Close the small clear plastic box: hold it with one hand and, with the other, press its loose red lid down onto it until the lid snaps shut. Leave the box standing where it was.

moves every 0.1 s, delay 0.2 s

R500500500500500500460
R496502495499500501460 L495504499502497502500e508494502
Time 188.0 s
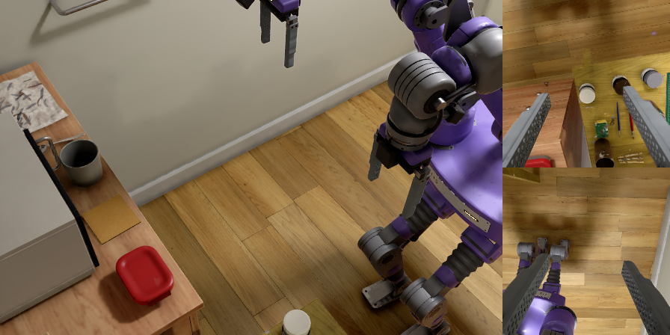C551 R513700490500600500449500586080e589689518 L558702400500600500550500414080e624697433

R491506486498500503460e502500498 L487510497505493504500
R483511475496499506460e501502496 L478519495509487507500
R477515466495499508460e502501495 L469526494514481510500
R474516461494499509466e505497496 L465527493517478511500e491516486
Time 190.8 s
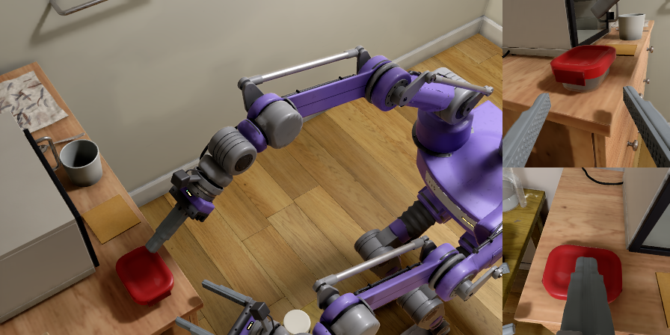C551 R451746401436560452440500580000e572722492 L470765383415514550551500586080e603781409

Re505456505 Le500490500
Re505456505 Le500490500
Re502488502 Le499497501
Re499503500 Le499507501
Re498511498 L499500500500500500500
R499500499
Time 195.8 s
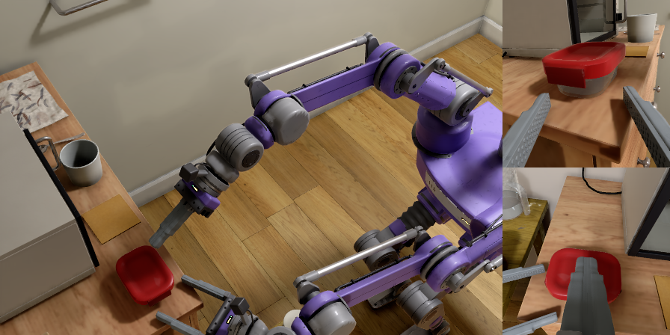C551 R453742402434555449439500579000e576716496 L461770388413508549549500587080e601779412

R502495502 L513491493499502499500
L504497499
hold
R500500500
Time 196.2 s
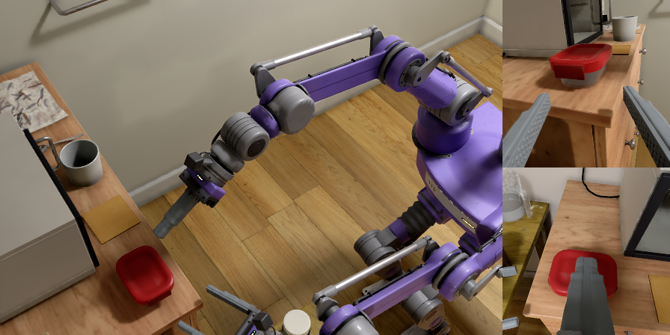C551 R455738404434555449439500579000e578713498 L472766382417510555555500583080e604778407

L500500500
hold
hold
hold
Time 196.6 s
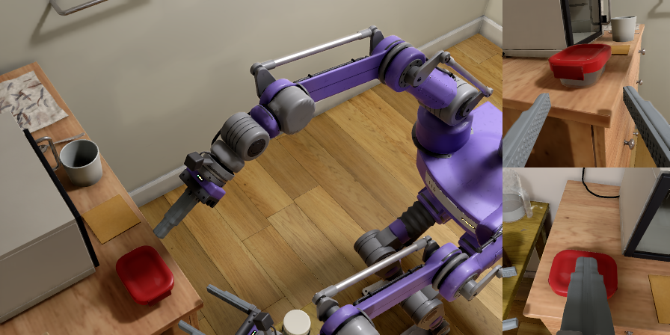C551 R455738404434555449439500579000e578713498 L472766382417510555555500583080e604778407

hold
hold
hold
hold
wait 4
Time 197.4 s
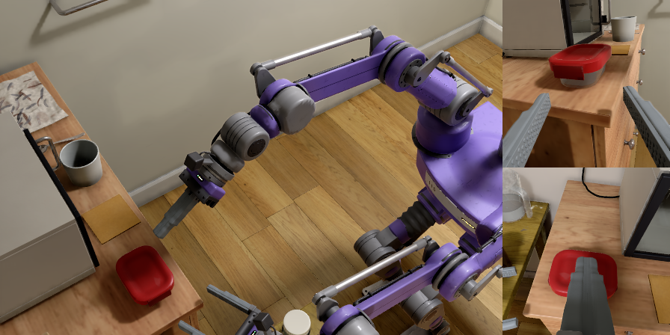C551 R455738404434555449439500579000e578713498 L472766382417510555555500583080e604778407

hold
hold
hold
hold
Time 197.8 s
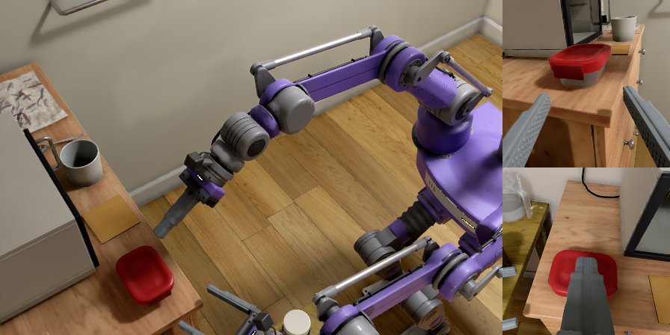C551 R455738404434555449439500579000e578713498 L472766382417510555555500583080e604778407

done
